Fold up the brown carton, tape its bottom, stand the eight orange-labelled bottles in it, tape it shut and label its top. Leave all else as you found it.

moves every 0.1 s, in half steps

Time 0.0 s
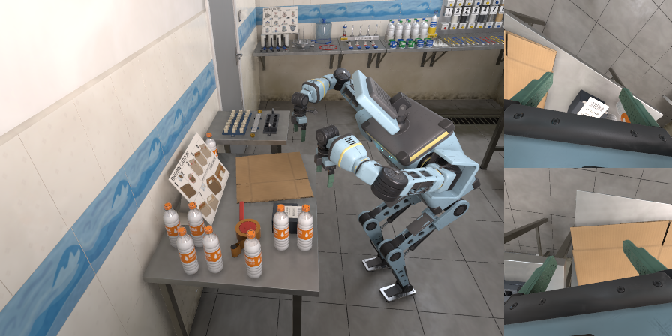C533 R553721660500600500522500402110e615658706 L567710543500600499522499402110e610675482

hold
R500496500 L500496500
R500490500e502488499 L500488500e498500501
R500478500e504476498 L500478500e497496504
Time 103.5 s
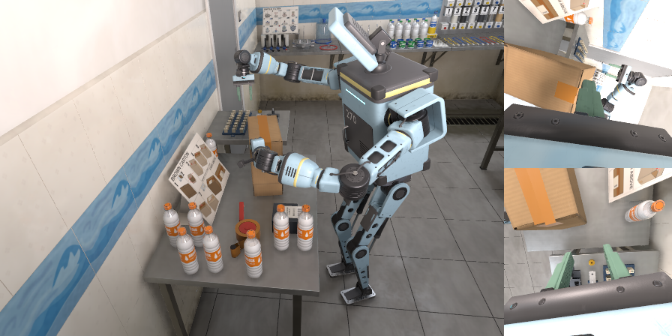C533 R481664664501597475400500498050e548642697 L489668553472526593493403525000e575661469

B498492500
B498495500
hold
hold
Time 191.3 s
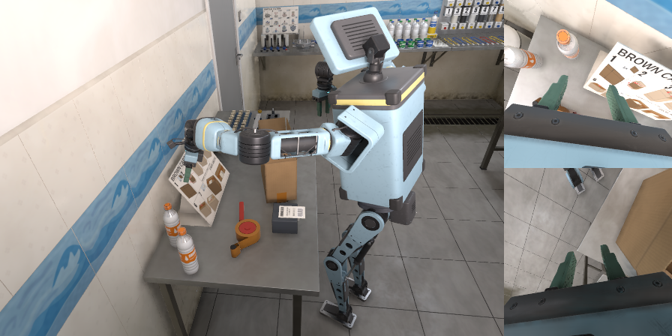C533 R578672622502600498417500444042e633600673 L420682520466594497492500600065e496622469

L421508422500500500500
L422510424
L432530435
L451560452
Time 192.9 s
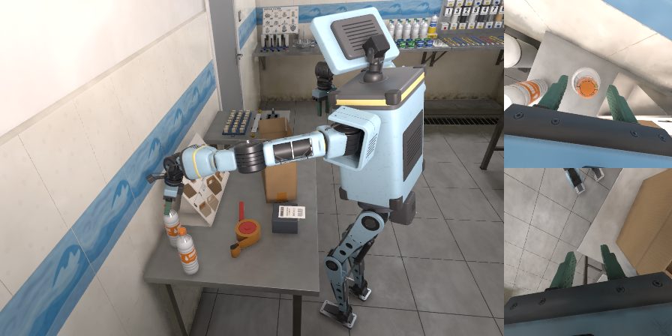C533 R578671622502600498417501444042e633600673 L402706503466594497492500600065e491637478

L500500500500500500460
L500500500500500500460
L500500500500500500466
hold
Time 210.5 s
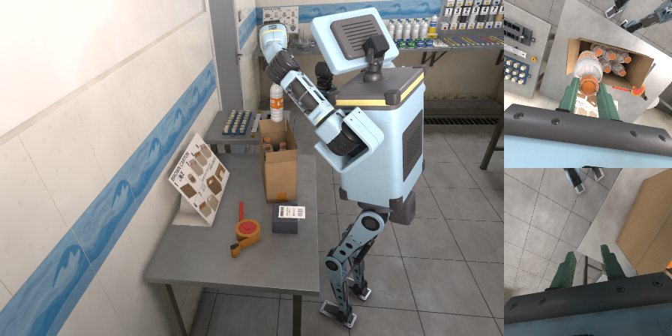C533 R578672622502600498417501444042e633600673 L521622622504600501508500400029e523588547

L500504500
L502540504
L507580505
L514598508e475526500
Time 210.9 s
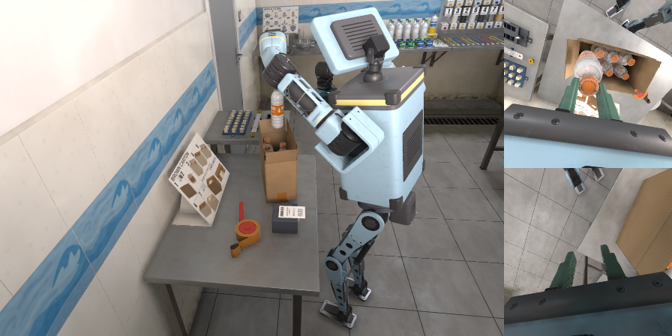C533 R578672622502600498417501444042e633600673 L522634623504600501508500400029e520590547

L516596512e483526507
L517596511e483532511
L515598510e483536511
L507600505e483536511
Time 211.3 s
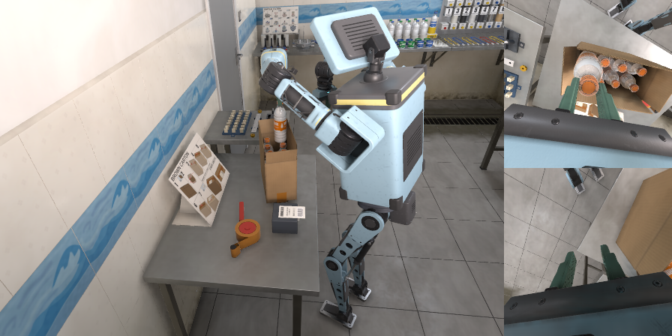C533 R578672622502600498417500444042e633600673 L524656626504600501508500400029e516597548

L504600500e482538510
L504600498e482542510
L502596499e487540509
L502600499e490546515
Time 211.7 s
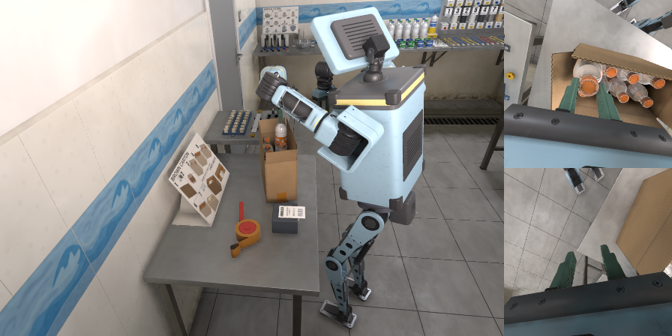C533 R578672622502600498417501444042e633600673 L525679626504600501508500400029e512606550

L502598499e493546515
L502600499e493550517
L501596497e496552518
L501570497498500501500e498540513
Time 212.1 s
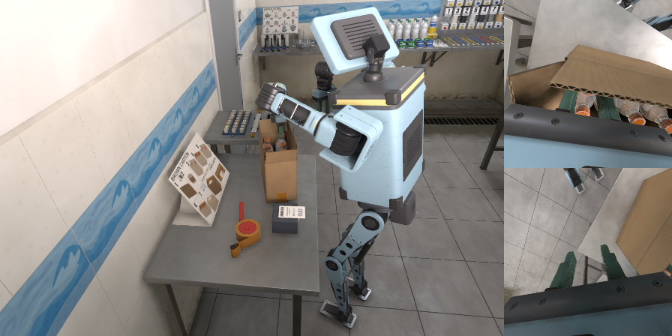C533 R578672622502600498417501444042e633600673 L525700626504600500508500400029e511618554

L500540500500500500513e500522509
L502522499500500500500
hold
hold
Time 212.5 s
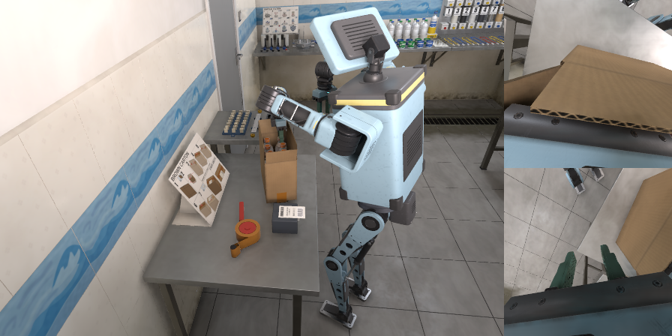C533 R578672622502600498417501444042e633600673 L525704626503600500508500400042e511620555

L500492500
L498454501
L498412501
L500392500
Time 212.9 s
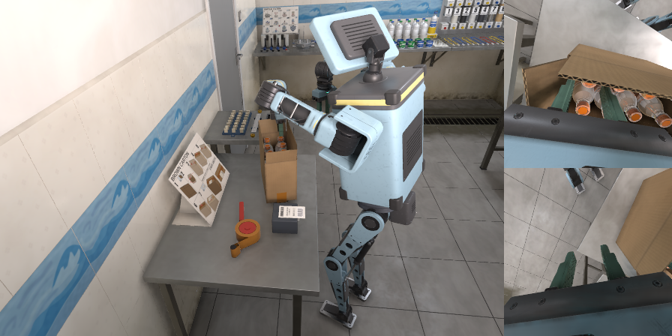C533 R578672622502600498417501444042e633600673 L525691626503600500508500400042e511616553

L500392500e509444484
L498392501e514446488
L498400501e514452488
L500438500
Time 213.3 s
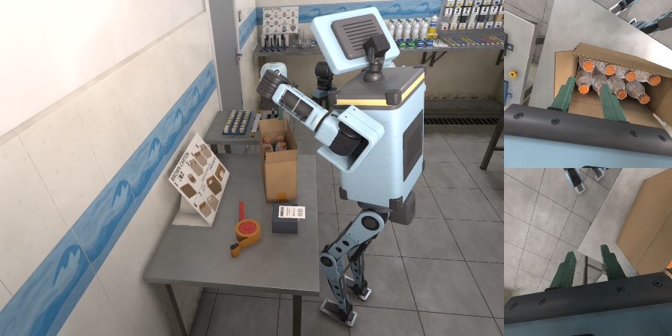C533 R578672622502600498417501444042e633600673 L525670626503600500508500400042e513604550

hold
hold
hold
B500500501
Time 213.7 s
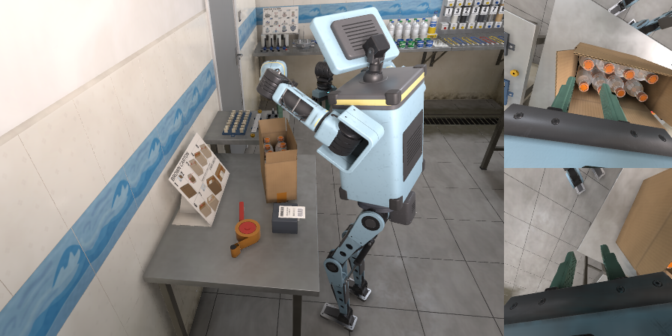C533 R578672622502600498417501444042e633600673 L525669626504600500508500400042e514603550

B498504509
B495512524
B492520541
B489525555
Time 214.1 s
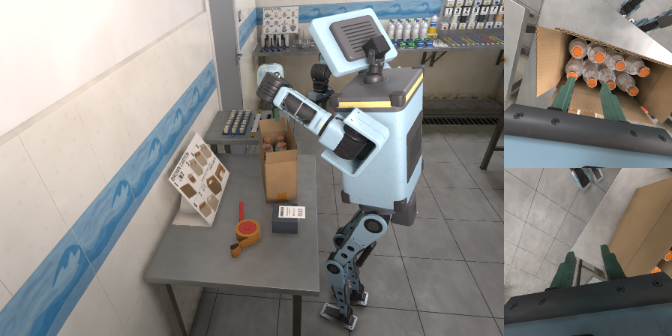C533 R570672613502600497423500437042e623600669 L517669612503600500517500401042e512603539

B487529563
B486530566
B487529563
B489525555
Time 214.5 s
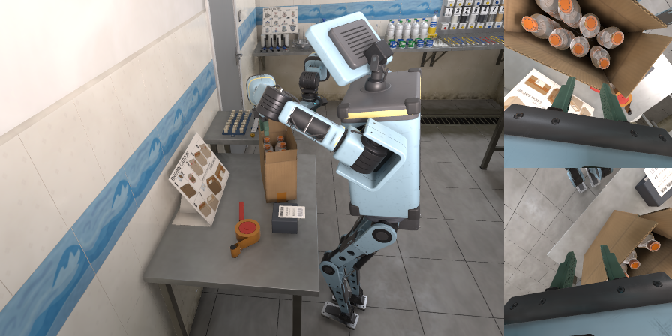C533 R555671589503600498436501423042e597600655 L503669578503600501535500406042e513603506

B491519542
B495512526
hold
hold
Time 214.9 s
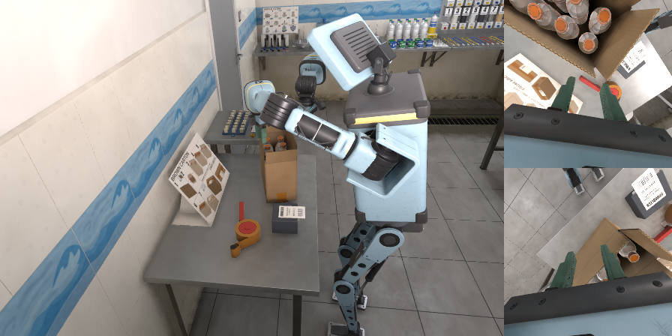C533 R552671580503600499441501419042e586600647 L500669566503600502541500409042e516603491

hold
hold
hold
hold
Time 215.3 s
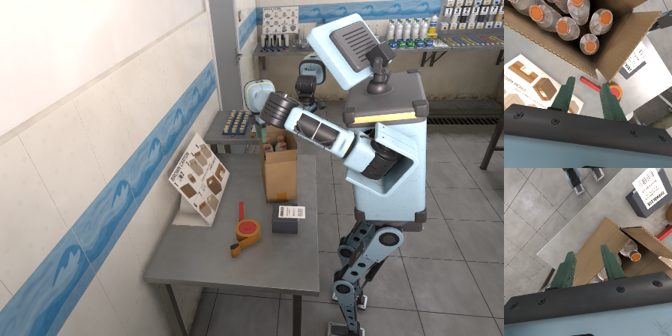C533 R552671581503600499441501419042e587600648 L500669567503600501541500409042e515603492

hold
hold
R482500526492476502540 L506500515508524502538
R464500547486452503540 L513498527518548504500
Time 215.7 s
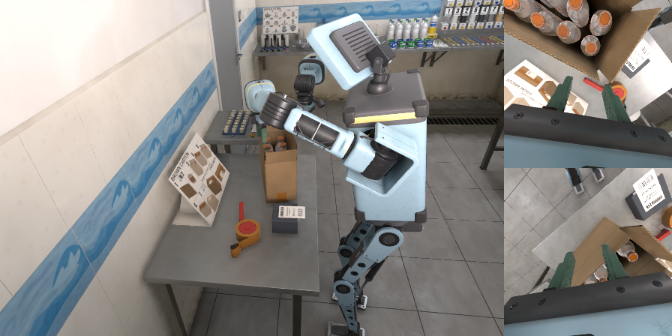C533 R549672584503600495451497413053e588602650 L501669568503600505530504405057e515604491

R459500559483442507540 L517500534520558507500
R459500559484440509534 L517498534520560507500e493508492
R459500559482440510500 L517498534519560510500
R458498557483440511500e528532521 L516498533520558512500
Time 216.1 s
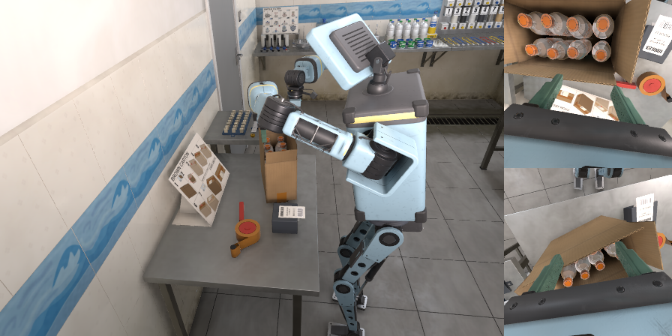C533 R540672596502598482493482402093e595612658 L505669576501598519485519403080e514606489

R457498558485442515500 L517498534519556514500
R458498557485442515500 L516498533519556517500
R458500557485442518500 L516498533519556517500
R458500557484444520500 L516496533520556519500e494510494
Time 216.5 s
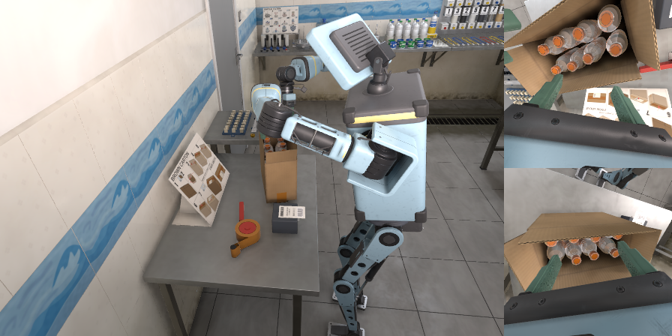C533 R531671609500596471537473411094e599619661 L508668583499595532444526421080e512609488

R458498557486444521500 L516498533519556522500
R458498557487444523500 L517498534518554524500
R458500557486444524500e490516499 L517500534517552527500
R458500557485444527500 L516502533515552528500
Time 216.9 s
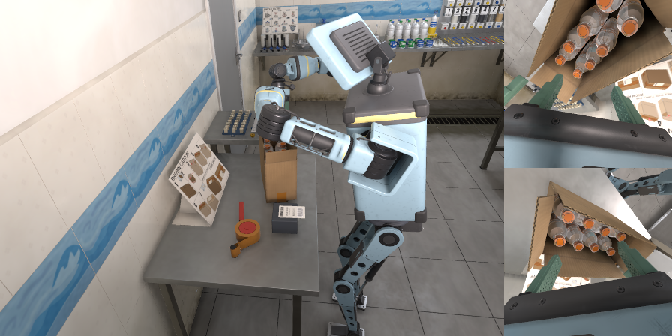C533 R522671621499591459573473437094e598624661 L512668590496589545414520454080e511612488

R458500557486446528500 L516502533516552530500
R460504556486448528500 L515508531516550530500
R458506557488448532500 L513526527514542526500e496516505
R457510555489450534500 L511546519510530522500
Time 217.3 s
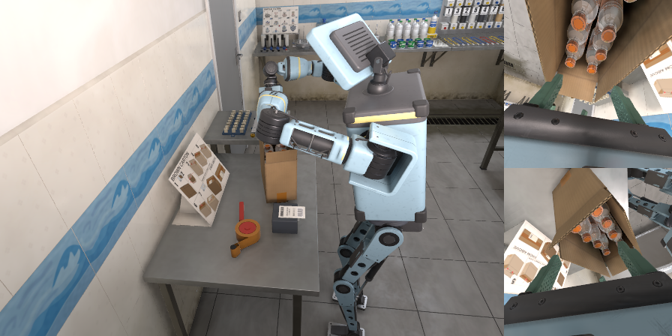C533 R513672633497586449595487473094e592629660 L515672597495583556401503487080e510616489

R460514556487450535500 L505558509507516512500
R461516553487452535500e449518473 L494560501
R463522545489458534500e444516469 L466544496
R464526538490462533500 L441520492
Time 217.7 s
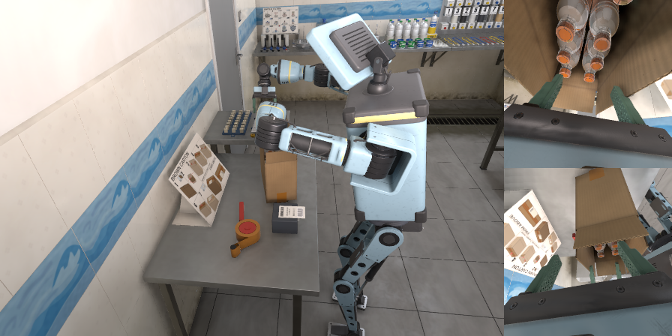C533 R504676644496579439599510507094e581633654 L511682597495582558400500492079e509622490

R471538518492468527500 L441508489
R478560485496478518500 L461506492
R483558468499488510500 L493502495
R491532480 L530500502
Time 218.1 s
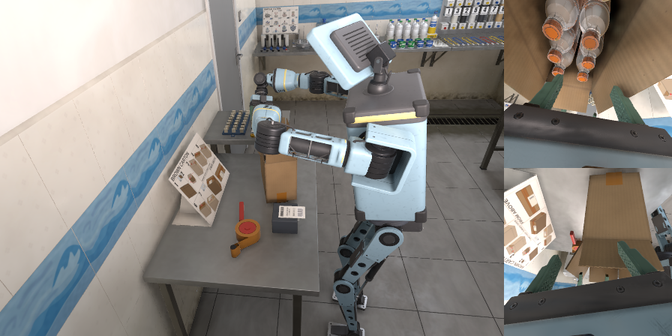C533 R501687642496576435595522520094e575640649 L508682597496581558400501492079e508625488

L560500506e511472519
L577504508
L581498510
L579498511
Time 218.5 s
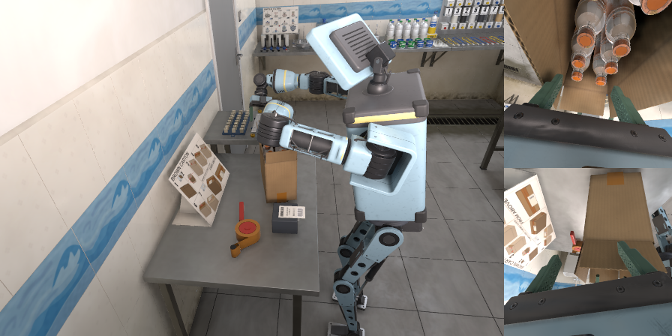C533 R500687641496576435595522520094e575640649 L523683598495582557400500491080e510620492

L562498509
L537498505
R500500500 L509482500499502498514e504486498
L480448493e497474479
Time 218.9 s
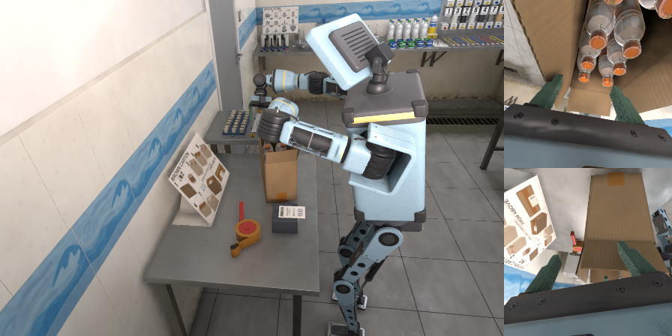C533 R500687641496576435595522520094e574640649 L526681599493582556400498491086e512618495

L463428470e489470451
L462444434504502498500e479478420
L463468408504500503500e478482402
L468486399502502508500e483486395
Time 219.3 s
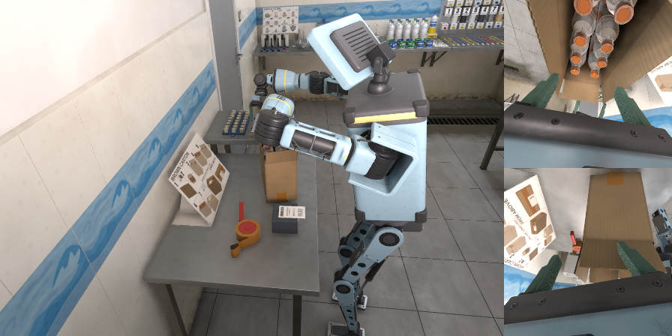C533 R500687641496576435595522520094e575640649 L519671584493581558400497492092e509612480

L471490397504504511500e491486393
L474490398505504513500
L475492395502504512500
L475490395502504512500
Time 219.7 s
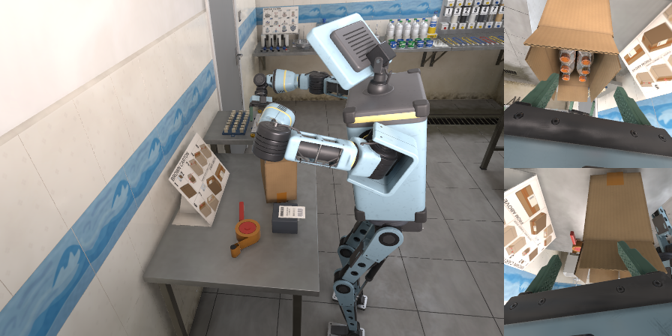C533 R500687641496576435595522520094e574640649 L514668561487578561401488494092e508611456

L475506409503502514500e514508401
L477536433503502514500e509522429
L481568465501502511500e496542468
L487590498e484558504
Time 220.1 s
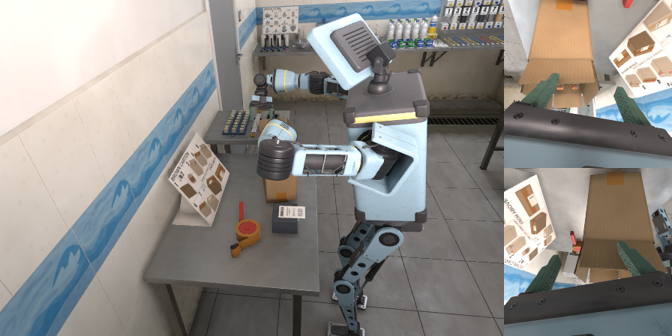C533 R500687641496576436595522520094e574640649 L509678549481576563402479496092e510616440

L492582514e483552523
L497544511
hold
hold
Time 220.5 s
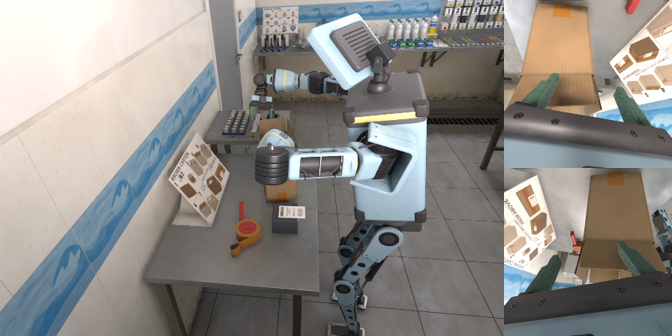C533 R500687641496576436595522520094e574640649 L508686551481576563402479496092e507623443

hold
hold
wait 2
R500500500
hold
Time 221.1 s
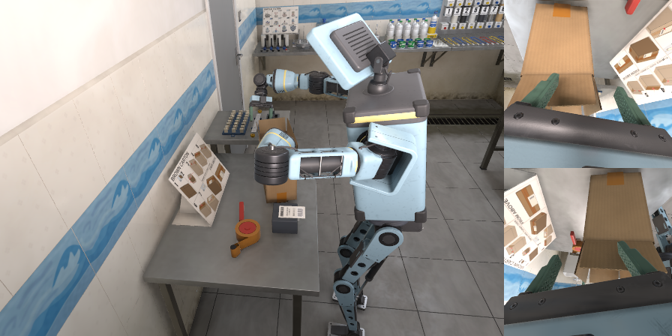C533 R500687641496576435595522520094e574640649 L508686551481576562402479496092e507623443

hold
R505496484500498496495 L503496521501502497496
R510492465501498490494 L503494539502502492495
R507490455501502486500 L502494549502498487500
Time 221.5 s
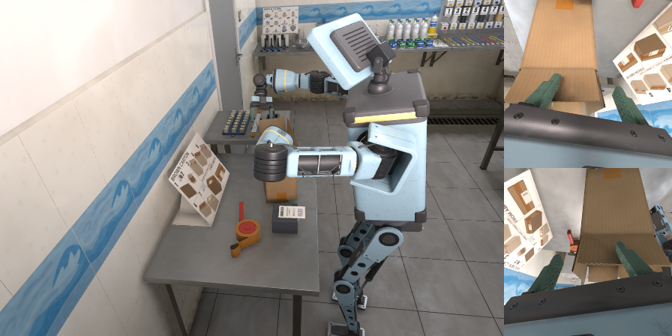C533 R502686637500577436596518521088e575640650 L509686556484576563402483496087e507622447

R505494454501506486500 L499494548502494487500
R503500451498506496500e520496516 L496498548501494497500
R505504451496508509504 L494502547500492509504e493502554
R505510456495508521500 L495508544501492522500e495508557
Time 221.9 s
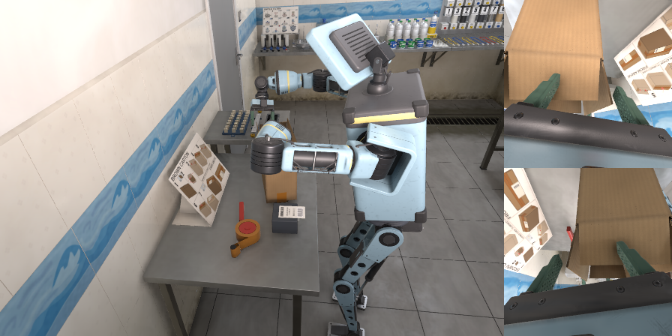C533 R502686626496576435597518515092e580639653 L508686566481576562402482491091e505623457

R503512464496506530506 L497512540501494531508e497514557
R501518472496504534500 L499514532500496534500
R503522480496502534500 L502516524500498534500
R501518490496504530500 L501512518500498530500
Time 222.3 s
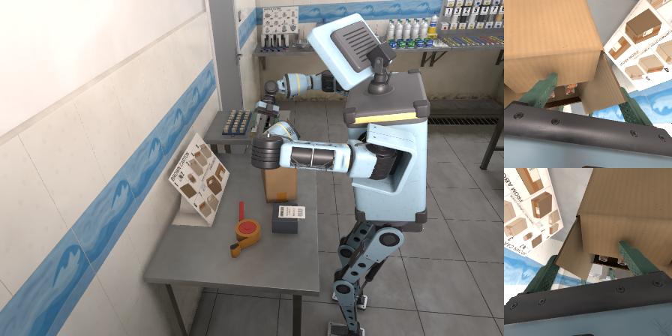C533 R504688621477571434590541512097e592643659 L508688571462569561409459490096e504626467

R499516498496504525503 L500512512502496524504
R498514501496504523500 L499514507503494521500
R499514503496504523491 L502514504501494522491
R502510504496502523500 L506510503500496521500
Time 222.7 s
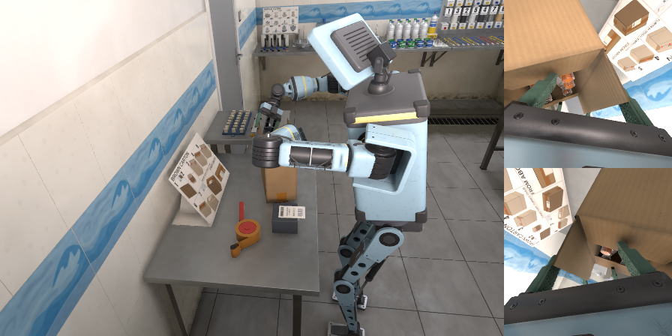C533 R505689621465564432584554508092e600646662 L509689572450562560417445488093e505629473

R502512504499500523490 L508510502500498521485
R504510503500500525500 L508508502500498521500
R504510503499500528485 L510508501499498523483e507506537
R509510504500500530500 L515510503498498526500
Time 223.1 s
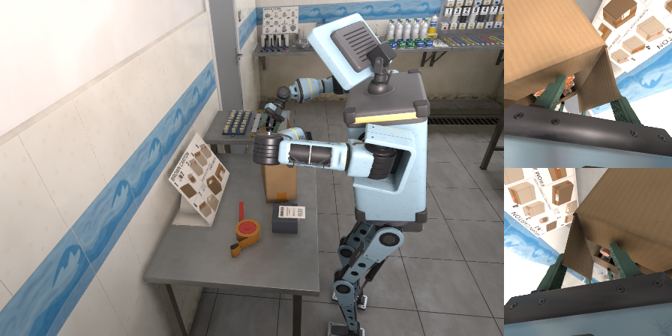C533 R507690621455557431574567508068e607649664 L511690572440553560427432487068e505630479

R511512503498500530483 L517512502499498528490
R514512504499500528500 L520512503500498525490
R511510503502500520481 L520512503501498518490
R513512502504498511500 L520514503502498508490
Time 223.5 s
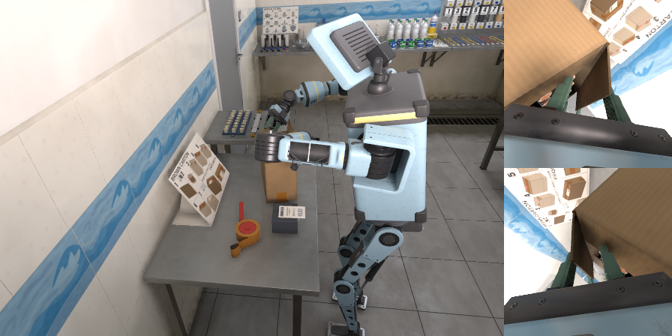C533 R510691621447549431562578508036e615651665 L514691573432543559439422486047e507633486

R513516502503496505500 L520516503503496501490
R514516504502496492500 L520516503502496492490
R514512504504498477500 L520516503501498481494
R513510507504498470500e480480502 L516512505500500475500e496502489
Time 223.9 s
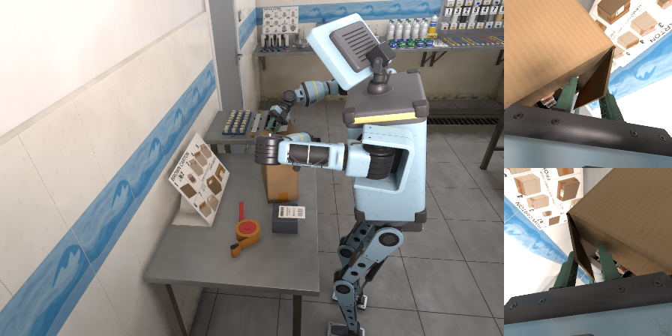C533 R512693621452554431567573510034e615651665 L516692573435547559433428483036e507636486

R515508506504498470500e479480500 L515510506501500472500e495498487
R512508505504500470500e479484500 L516512505501500472500
R515510506503500469500e476488497 L518512504502500470500
R513510507503500469500e472488495 L518514504501500465500
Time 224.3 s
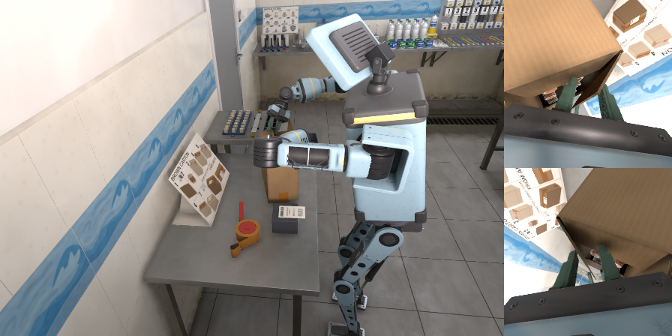C533 R513693621464564432581558512034e610648665 L517693573444557560421442482035e506635482

R512508505504498466500 L518512504499502462500
R512508505505498463500 L518512504499502462500
R509508504505500463503 L516512505499502462500
R507506505503500464500 L515512503502504462500
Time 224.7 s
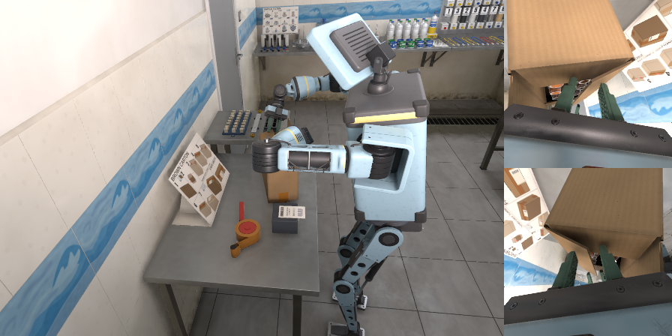C533 R515694622482573434592536513037e603645663 L519693574460569561409463482036e505635476

R507504505503498464500 L514510501502504462500
R505500502504498466500 L511510499500502463500
R504500500502500467500 L508510498500502463503
R503502501502500470500 L506512499501502465500
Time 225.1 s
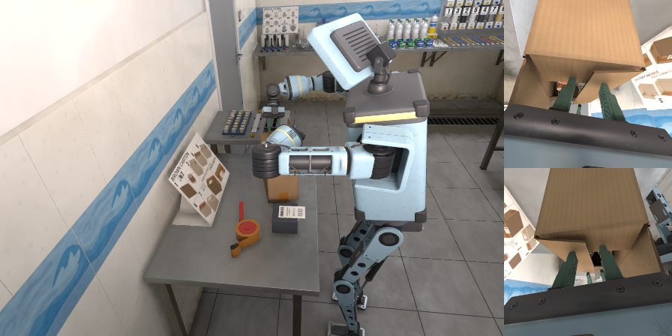C533 R516694622501576435598511514037e594644660 L520693574479575563402487483039e504636470

R503506501503498473503 L505514497501502468500e497500479
R501504502503498473500 L505514497500502470500
R501504502502500474500e460492481 L505514497500502470500
R502504499502500474500 L507512496502502470500
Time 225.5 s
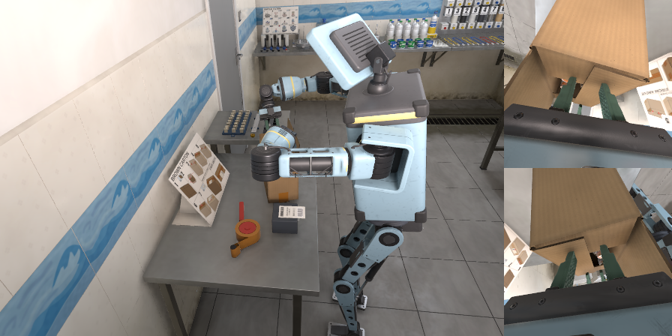C533 R517695622516576437598491515040e585643656 L520694574495576565402507484039e504636466

R503504501503498476500 L507516496501502472500
R501504502501498486500 L508518498498502480500
hold
L510520497
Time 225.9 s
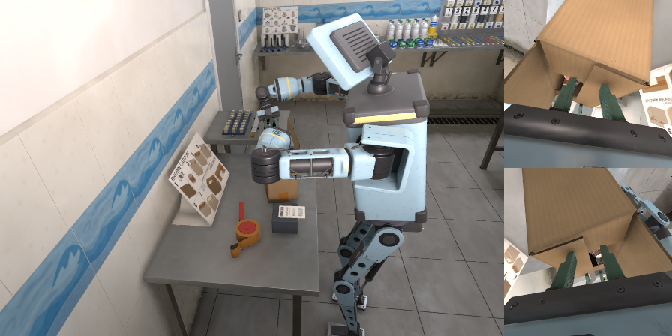C533 R517695622523575438597483516041e580643653 L520693574502575566402516485039e504636464

hold
R501498502502502499460 L508520498498502496487
R500462500503508501500 L500518504500504504500
R500422500502516504500 L500516512505506513481
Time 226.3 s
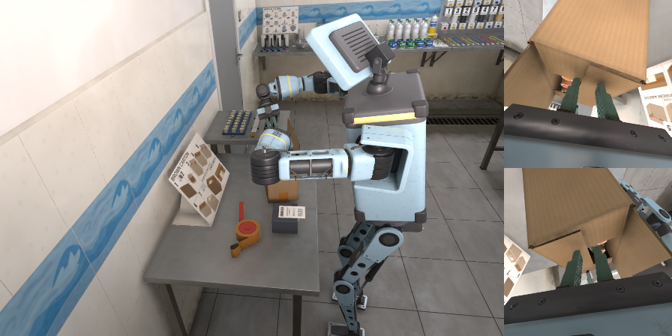C533 R516690621521575438598483512014e581642654 L518694574499574567402511486021e504637463

R506398499503528510500e554452532 L494514519507508521500
R515408494504538511500e576454538 L493512524509508520487
R536438483504542511500 L485512527505506513500
R556470469501540511500 L489512529
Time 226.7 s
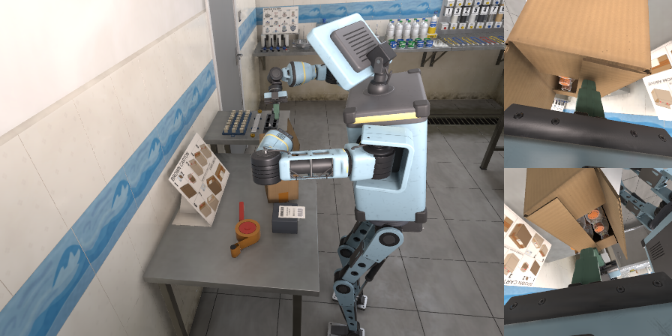C533 R522673619497578438598491484000e597633662 L517694578493570571400499491000e504639465

R571486463499540510500 L485512535
R580496463497542511500 L484512538
R584504461495542512500 L484512538
R584512458495538512500 L484514538e504500537
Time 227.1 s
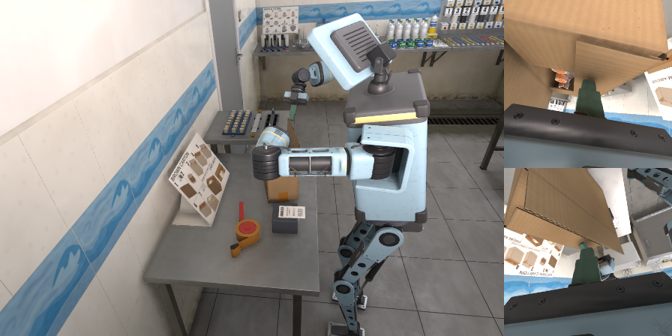C533 R540672610471576442589499455000e625634667 L514694585493570571400500491000e504638471

R558540468495524507500 L489514529
R522574481 L493514515
R485568493
R457530496
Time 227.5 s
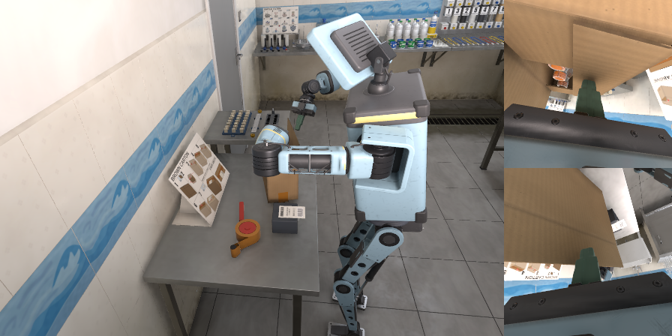C533 R543683606465574443586500448000e634637667 L513694588493570571400500491000e504637475

R451506497500500500500
R455506497e453494501
R458512498
R458518498
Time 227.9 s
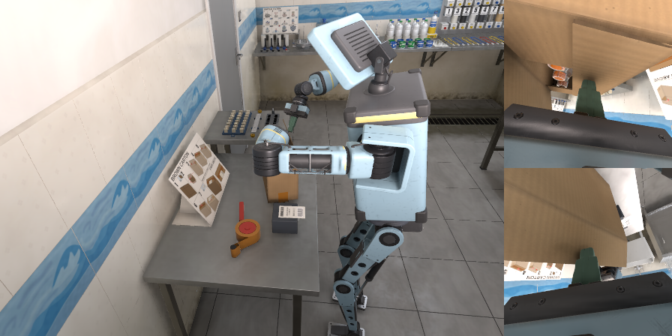C533 R534684605465574442586500448000e624637667 L513694588493570571400499491000e505638475

R460526497
R462532498
R468538499
R468546499
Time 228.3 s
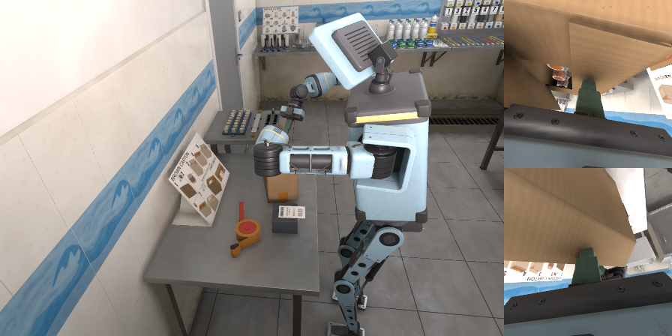C533 R529687604465574442586500449000e618638667 L512694588493569572400498492000e505638475

R468560499
R492504502500500500510 L493504504500500500500
R511474503499498498505 L479504500
R508478502501500502500
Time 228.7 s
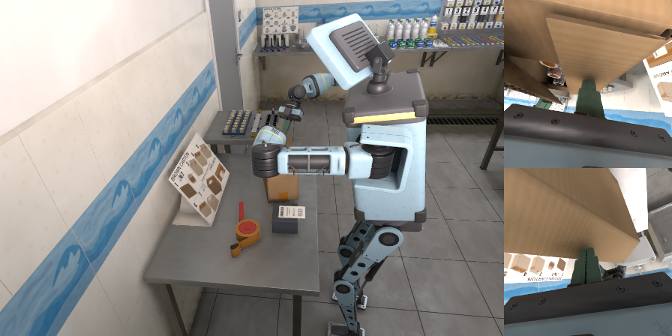C533 R528688605466573441586500449000e617639667 L510693589493568573400498492000e504638474

hold
hold
R500506500
hold
